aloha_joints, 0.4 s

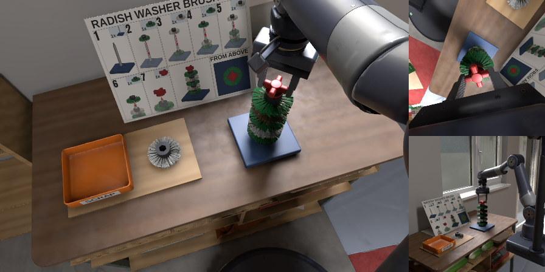R joints 0 31 74 0 75 -145, 540 -1 235, 0 1 -100, 58 81 1, 53. Torso joints 455. Base. Camera 191 171 718, 47 -1 -88, -14 -99 -6
[0.007, 0.543, 1.297, 0.008, 1.301, -2.526, 0.48, 0.455, 0.000, 0.000, 0.000]

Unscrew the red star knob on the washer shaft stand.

[0.003, 0.539, 1.297, 0.001, 1.302, -2.893, 0.37, 0.456, 0.000, 0.000, 0.000]
